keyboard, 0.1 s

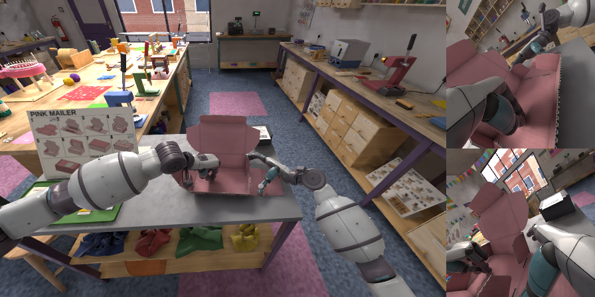R 119 577 471, -90 41 -12, -13 0 99, 119, tips 21 -45 130, 30 160 130, 6 160 131. L -54 582 460, 5 99 14, -79 12 -60, 0, tips 18 -53 151, 25 -64 155, 9 -55 79. Base. Head 0 42. Camera 605, 0 67 75, 100 0 0

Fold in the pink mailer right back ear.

R> a3 s6
